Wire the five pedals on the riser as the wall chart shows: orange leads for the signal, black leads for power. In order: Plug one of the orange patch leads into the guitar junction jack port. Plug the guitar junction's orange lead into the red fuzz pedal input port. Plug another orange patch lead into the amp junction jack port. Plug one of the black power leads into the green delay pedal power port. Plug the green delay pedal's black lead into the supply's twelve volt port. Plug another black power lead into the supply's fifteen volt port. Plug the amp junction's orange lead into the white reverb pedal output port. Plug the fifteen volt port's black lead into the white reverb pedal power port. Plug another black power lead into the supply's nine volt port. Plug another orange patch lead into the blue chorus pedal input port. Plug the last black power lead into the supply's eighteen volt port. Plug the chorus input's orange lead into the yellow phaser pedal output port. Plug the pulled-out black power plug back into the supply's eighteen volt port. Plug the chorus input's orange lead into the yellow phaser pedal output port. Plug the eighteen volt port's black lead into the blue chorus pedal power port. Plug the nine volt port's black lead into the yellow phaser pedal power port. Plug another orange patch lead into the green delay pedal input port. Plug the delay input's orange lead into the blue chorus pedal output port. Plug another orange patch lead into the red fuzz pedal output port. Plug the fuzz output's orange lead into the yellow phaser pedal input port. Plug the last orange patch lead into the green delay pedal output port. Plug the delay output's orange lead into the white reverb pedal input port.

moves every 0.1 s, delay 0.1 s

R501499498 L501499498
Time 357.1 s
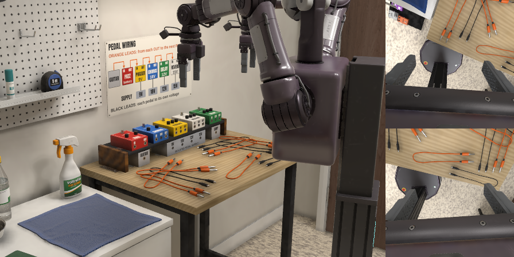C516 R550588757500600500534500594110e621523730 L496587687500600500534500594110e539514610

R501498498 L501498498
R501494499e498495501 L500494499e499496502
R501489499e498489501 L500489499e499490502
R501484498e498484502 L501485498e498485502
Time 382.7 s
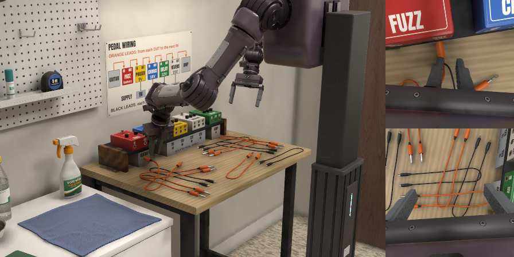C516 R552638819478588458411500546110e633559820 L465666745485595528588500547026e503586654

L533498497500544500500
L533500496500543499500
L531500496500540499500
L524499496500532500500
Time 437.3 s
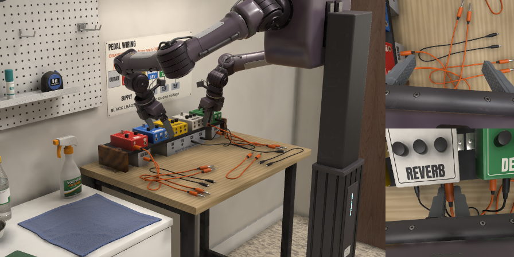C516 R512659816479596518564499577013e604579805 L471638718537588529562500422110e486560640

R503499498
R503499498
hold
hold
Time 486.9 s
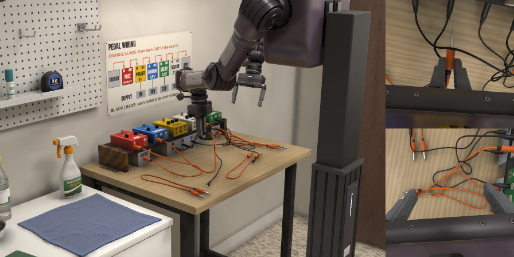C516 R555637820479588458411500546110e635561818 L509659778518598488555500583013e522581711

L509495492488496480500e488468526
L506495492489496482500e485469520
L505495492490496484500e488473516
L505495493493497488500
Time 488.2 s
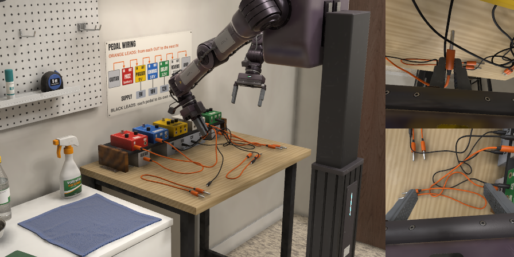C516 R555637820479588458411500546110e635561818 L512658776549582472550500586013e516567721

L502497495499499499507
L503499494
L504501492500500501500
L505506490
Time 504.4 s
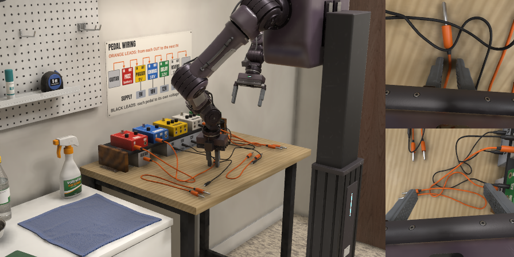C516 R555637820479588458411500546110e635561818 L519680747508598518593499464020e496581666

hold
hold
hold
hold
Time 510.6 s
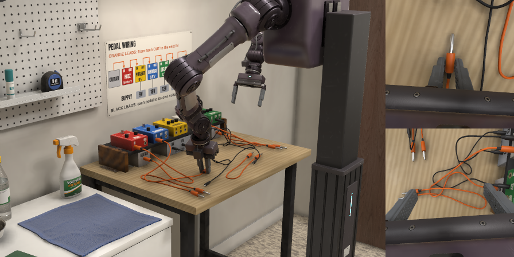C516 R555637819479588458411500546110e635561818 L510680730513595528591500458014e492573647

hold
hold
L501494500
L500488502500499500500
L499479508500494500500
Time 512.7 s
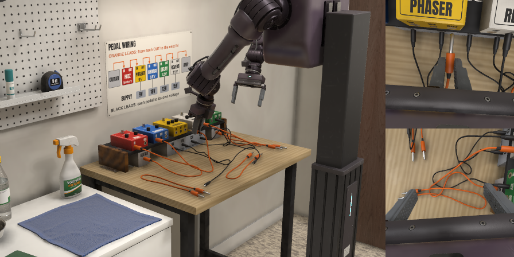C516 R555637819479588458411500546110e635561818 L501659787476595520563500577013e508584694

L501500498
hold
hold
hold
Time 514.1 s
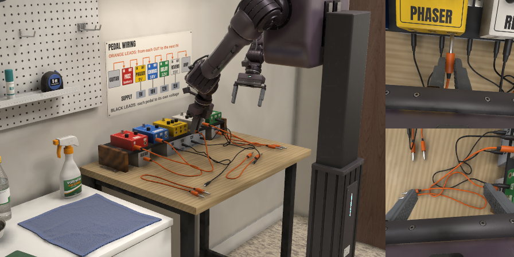C516 R555637820479588458411500546110e635561818 L499659789476595519563501577013e508582697

L492498505
L492498506501500500500
L491497506
L491497506
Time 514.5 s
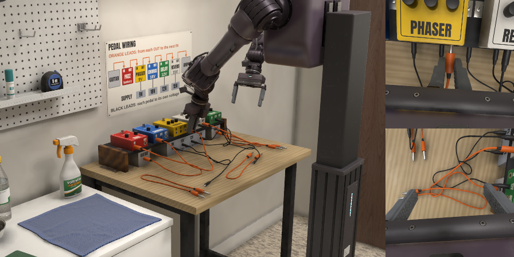C516 R555637819479588458411500546110e635561818 L496659791477595519564501577013e507580699

L489497508
L487497509
L488497509
L490498507
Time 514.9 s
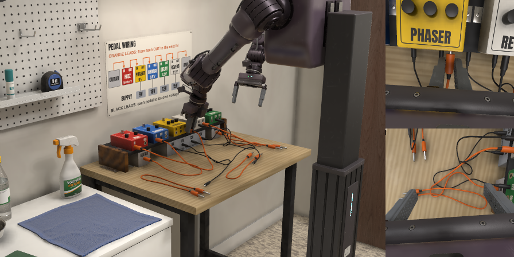C516 R555637819479588458411500546110e634561818 L494659793477595519564501577014e507579702

hold
hold
L496498502
L500498499
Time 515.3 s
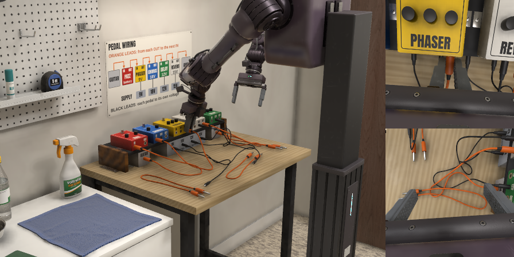C516 R555637819479588458411500546110e634561818 L493659793477596518564500577013e508579702

L502499497
L504499496
L505499495
L504499495500500500500
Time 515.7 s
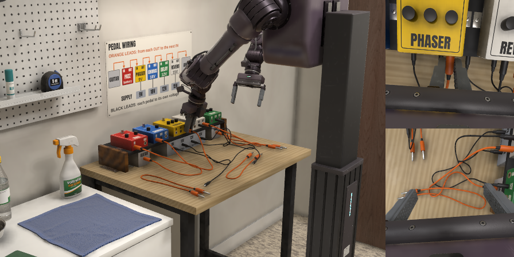C516 R554637820479588458411500546110e635561818 L493659793476595519563500577013e507580700

hold
hold
L500499499
L496499502
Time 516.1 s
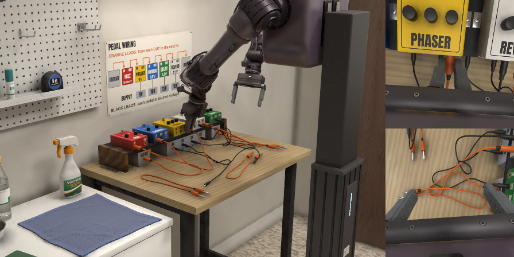C516 R555637820479588458411500546110e635561818 L493659793476595520563500577013e507580700

L495499503
hold
L499499500
L502499498
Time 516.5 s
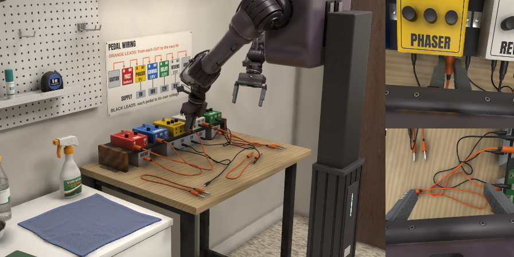C516 R555637819479588458411500546110e635561818 L493659793477595519563501577013e508579702

L502499497
hold
hold
hold
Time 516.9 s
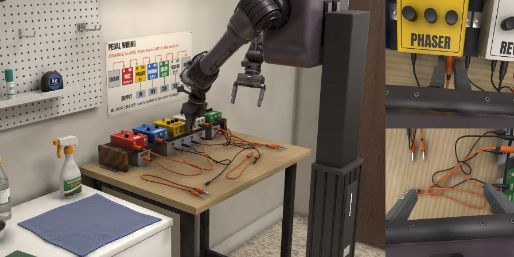C516 R554637820479588458411500546110e635561818 L493659793476595519563500577013e507580701

L502499498500500500510
L502499498500500500507
hold
hold
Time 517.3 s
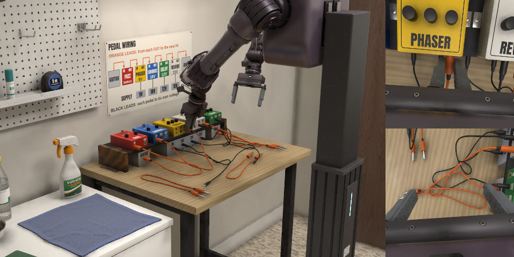C516 R555637820479588458411500546110e635561818 L494659793476595519563500577020e507580701

L500498497
L500494497
L501490495500498499500
L503485486500493499500
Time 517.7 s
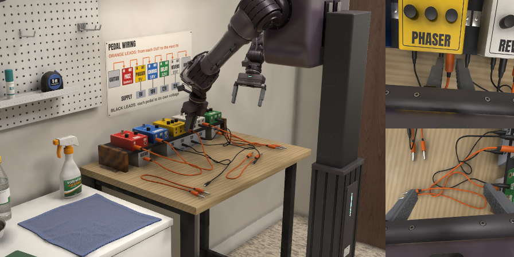C516 R555637820479588458411500546110e635561818 L494657792476595519562500578020e507580700

L506483474500488500503e501510484
L509488459500480501500e507518474
L511497447500473500500
L512505441500470500500
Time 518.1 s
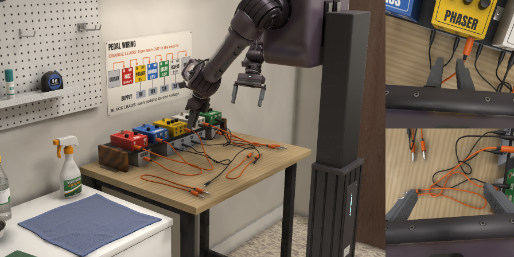C516 R555637820479588458411500546110e635561818 L497652776472595512537500593020e511589687

L512510439500469501500
L513512438500469500500
L514512438500468500500
L514512439499468500500
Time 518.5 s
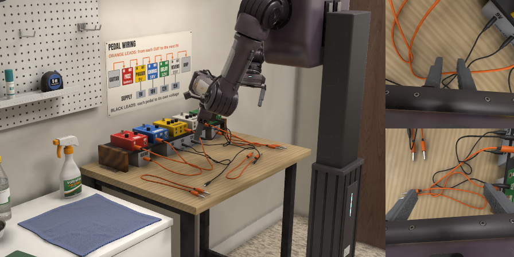C516 R555637819479588458411500546110e635561818 L503657749470595498490499599023e525598667

L514512439499469500500
L514513439500469501500
L514512440500470501500e517495454
L514511443499471500500e517491456
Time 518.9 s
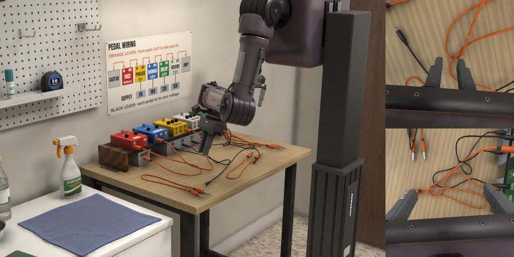C516 R555637819479588458411500546110e635561818 L509663722474595484445499583023e535599646

L513510448499473500500e515489461
L509508462500480500500
L506505476500488500500
L503502488500494500500
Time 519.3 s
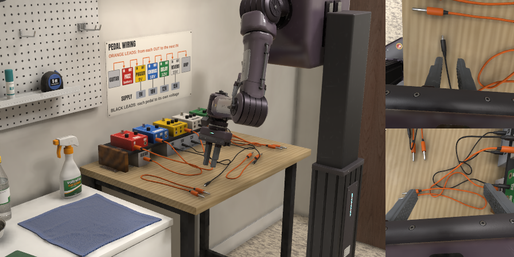C516 R555637819479588458411500546110e634561818 L514666705481595476422500562023e540594633

hold
hold
hold
hold
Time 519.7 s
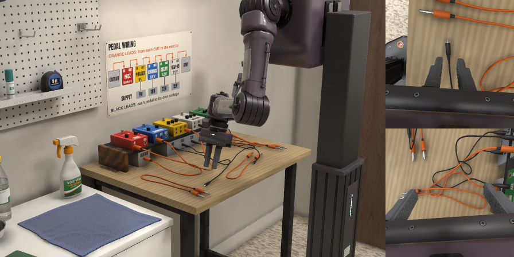C516 R555637819479588458411500546110e634561818 L514666704481595475421500561023e541594632

hold
hold
L500500500
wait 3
L498508494500496500500
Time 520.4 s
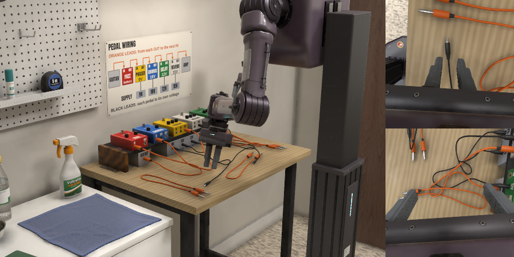C516 R555637820479588458411500546110e634561818 L514666705481595475421500561023e541594633

L496517490500492500500
L496524489501491500500
L496526491501492500500
L497521494500495500500
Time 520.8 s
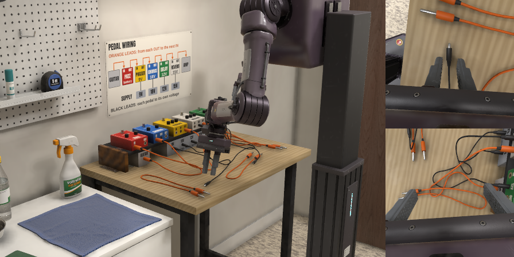C516 R555637819479588458411500546110e634561818 L512675701484595474414500552023e539594633

L499514497
hold
L501501499
hold
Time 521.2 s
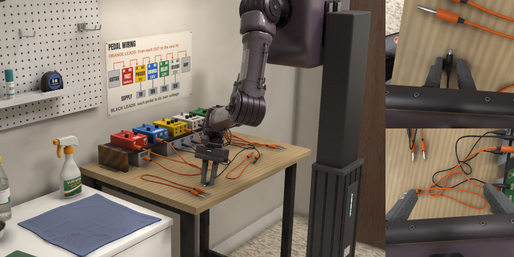C516 R555637820479588458411500546110e634561818 L511680700485595473413500549023e538595634

L500500499500500500477
hold
hold
hold
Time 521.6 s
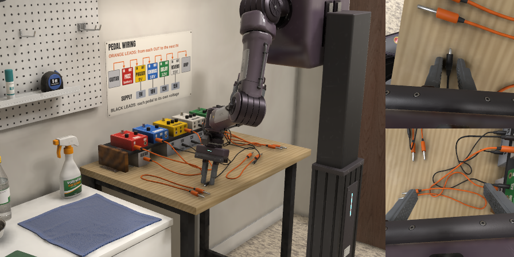C516 R555637819479588458411500546110e634561818 L511680700485595473413500549017e538595634

hold
hold
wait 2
L500494500500501501500
L498487503500504501500
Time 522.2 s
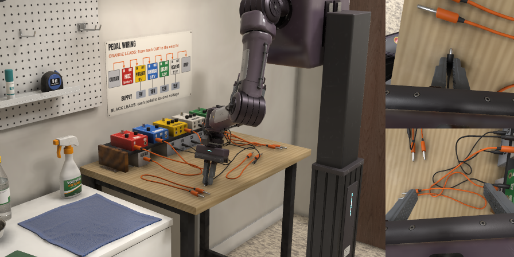C516 R555637819479588458411500546110e634561818 L511680701485595473413500549009e538594634

L491479514500513500500
L483474526500522500500
L474473538500532500500
L469475547500540500500
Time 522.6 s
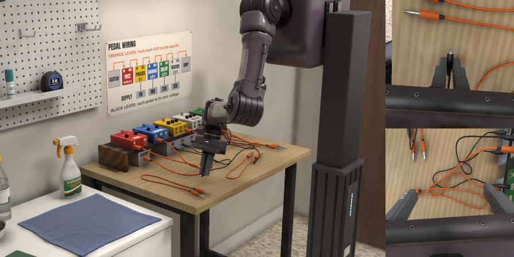C516 R555637819479588458411500546110e634561818 L506670709478595478429500570009e534596638

L467475551500544500500
L468476552500544501500
L469477552500544501500
L469478552500544500500
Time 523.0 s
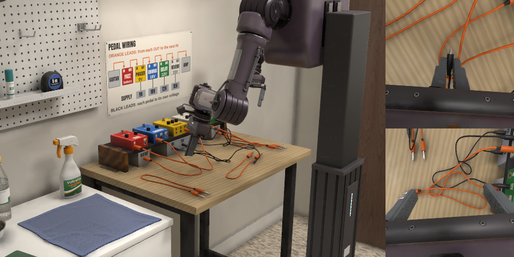C516 R555637820479588458411500546110e635561818 L491659733468595496488500599009e522596651

L470482552500544500500
L471488550501541501500
L476500540501532500500
L481511527501522500500
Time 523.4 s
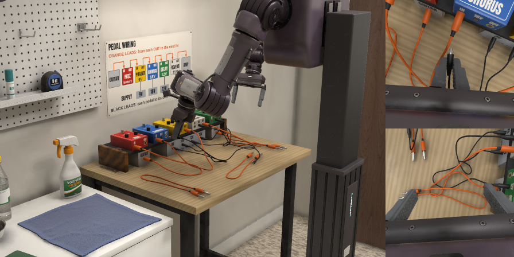C516 R555637820479588458411500546110e635561818 L478653756471594516550500587009e509591665

L489513514501512500500
L495511504500504500500
L499506500
hold
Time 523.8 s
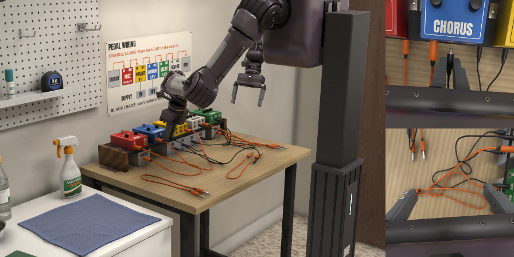C516 R555637820479588458411500546110e635561818 L474659762475594521563500577009e505588668

hold
hold
L499501499
L498501499
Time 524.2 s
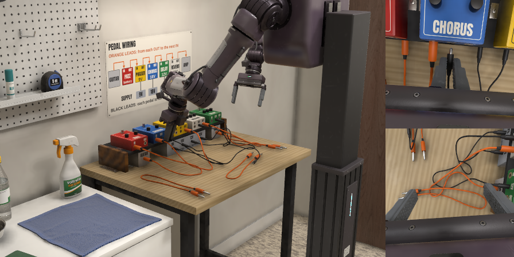C516 R555637820479588458411500546110e635561818 L474659762474594520563500578009e505588668

L498500500
L498499500
L497499501
L496499502
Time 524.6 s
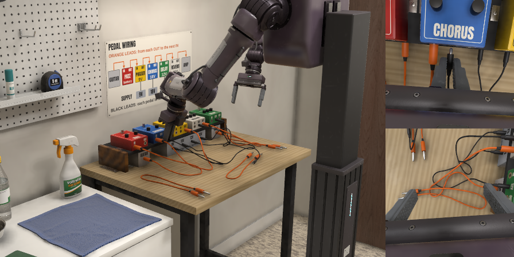C516 R555637820479588458411500546110e635561818 L472659763474594520563500578009e504588669

L496499503501500500500
L495499503
L494498503
L493498504
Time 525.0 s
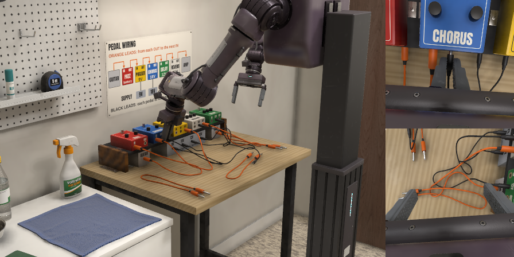C516 R555637819479588458411500546110e635561818 L471659764475595521563500577010e504588671

L492498505501500501500
L491498505
L491498506
L490498506
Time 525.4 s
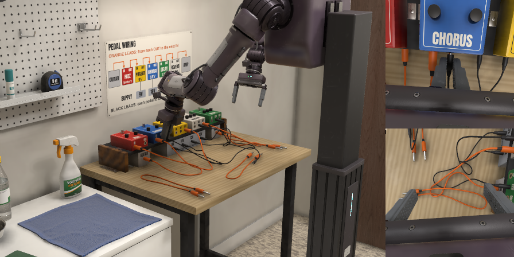C516 R555637819478588458411500546110e634561818 L471659764476595520564500577010e504587673

hold
L493498504
L496499501
L499499499
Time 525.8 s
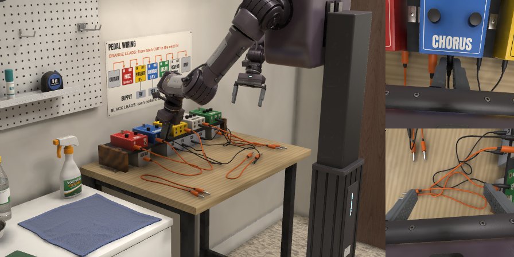C516 R555637819479588458411500546110e634561818 L470659765475595520564500577010e504587673

L501499498
L502500497e497498498
L503500496
L502500497500500500500
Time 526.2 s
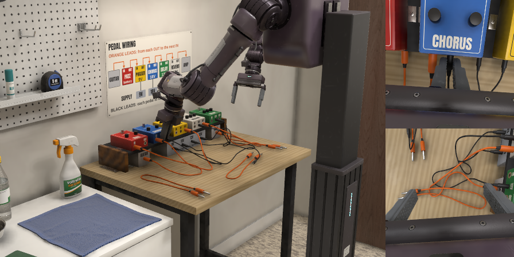C516 R554637820479588458411500546110e635561818 L470659765474594522563500577010e503587671

hold
hold
L501499498500500500500
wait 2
L501499498
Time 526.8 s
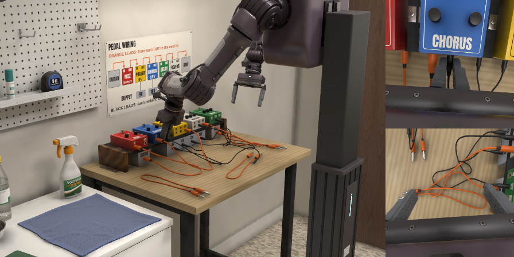C516 R555637820479588458411500546110e635561818 L470659765474594521563500577010e503587671

R500499498500500500460 L501499498500500500510
R498500499500505500460 L501499498500500500508
R496502499501511499460e504495501
R492505500502521498500e510489503 L502494496500501500500
R488507503503531498500e515494499 L503489494500502500540
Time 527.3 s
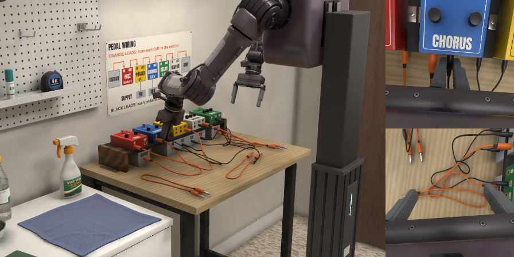C516 R553638820475589462418501557101e638559819 L470659765474594521564500577015e503587670

R486509503503538498460 L502482488500510500540
R485510504503542497460 L500477481501520501540
R484510504503543496460 L499478472502531502540
R485510504502543496500 L498482464503541502540
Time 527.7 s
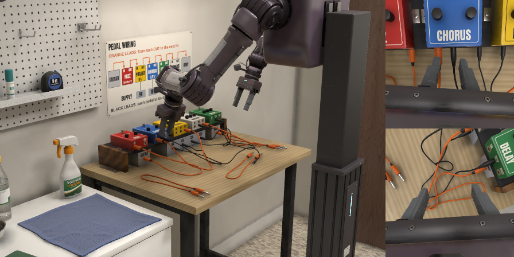C516 R547643822463592485464500593070e643561816 L471650759478594528579500561044e500584660

R486511504501543496500 L499486459504546501540
R487510504500542496500 L500487457504548500540
R488509504499540497500 L501487457504548500540
R490509504499538497500 L501487457504548499530
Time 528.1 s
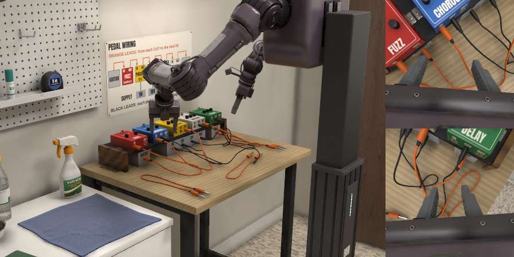C516 R540648824467594509528500596030e637570812 L470644741502591540600500495087e494572641

R494508502499529497500 L501488457504547498500
R496504501500519498500 L502488459504544498500e484475499
R498501501500510499500 L502490467503535498500e483476504
L501493477501523499500e487482506
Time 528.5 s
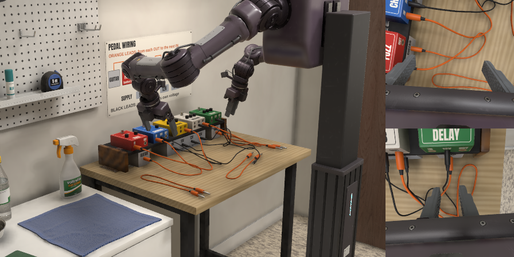C516 R537651825476595519563499578030e630576810 L471639723530589535574501433110e487561638

L501496488500512499500e493491506
hold
hold
hold
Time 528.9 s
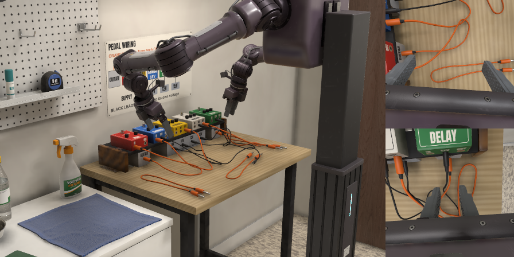C516 R537651825477595519563500577030e630576810 L471638718537588530562500422110e486559639

hold
hold
R502500500
R502500501 L502499501
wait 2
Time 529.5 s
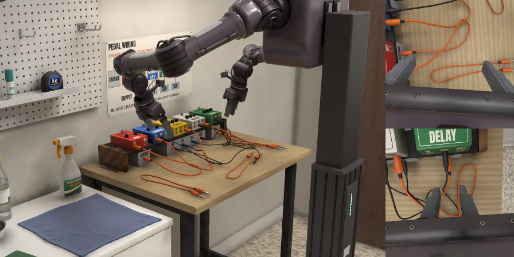C516 R537651826477595519563500578030e630576810 L471638719537588530563500422110e486559639

hold
R500505500500500500506
R498513501
R497521503
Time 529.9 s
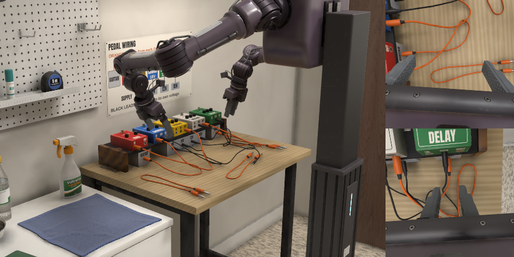C516 R537653826477595519563500578030e629576809 L471638719537588530563500422110e486559639

R496526504500500501500
R496529503
R496528504e488505497
R496523503
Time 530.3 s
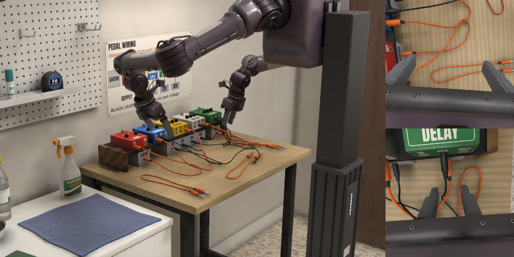C516 R535665828476595519563500578036e626579807 L471638719537588530563500422110e486559639

R498517502
R499514501
R499512501
R500508501
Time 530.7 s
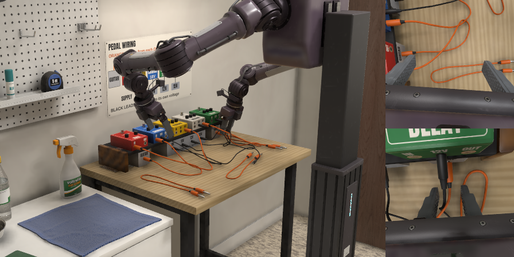C516 R533673829476595519563500578036e623581806 L471638719537588530563500422110e486559639

R500505500
R500503500
hold
hold
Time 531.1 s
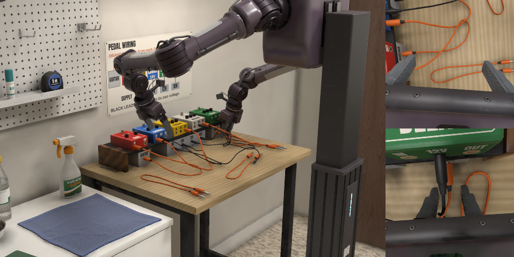C516 R533676829476595519563500578036e622581806 L471638719537588530563500422110e486559639

hold
R502499500500501500464
hold
hold
hold
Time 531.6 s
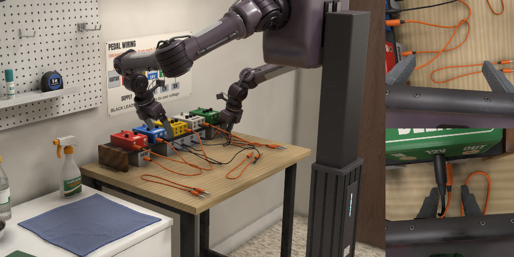C516 R533676829476595519564500577036e622581806 L471638719537588530563500422110e486559639

hold
hold
hold
hold
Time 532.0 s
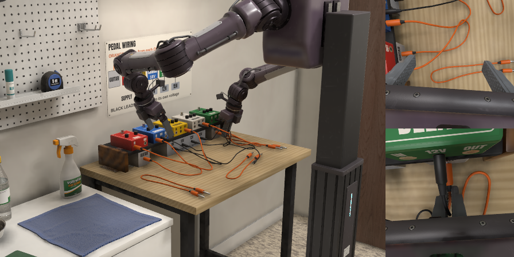C516 R533676829476595519564500577005e622581805 L471638719537588530563500422110e486559639

R500499501
R498498502
R496498504
R493498506
R491497508
